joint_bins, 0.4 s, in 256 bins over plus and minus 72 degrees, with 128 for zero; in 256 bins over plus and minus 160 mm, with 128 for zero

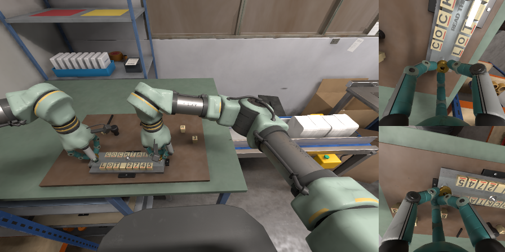R joints 80 1 -79 95 -146 129 159, 423 81 971, 0 -1 -100, 39 92 -1, 9, tips 0 -13 147, -10 2 137, -9 -12 142. L joints 102 62 -108 116 -118 97 -113, 434 325 970, 1 1 -100, -72 -69 -1, 20, tips 0 21 145, 13 -11 147, -13 -10 144. Torso joints 392. Base. Head -3 45. Camera 108 -4 1430, 70 -4 -71, -6 -100 0

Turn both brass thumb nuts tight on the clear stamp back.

128 128 128 128 128 128 128 42 128 128 128 128 128 128 128 128 128 131 127 124 127 130 126 94 9 128 128 128 128 128 129 128 128 129 128 128 128 128 128 128
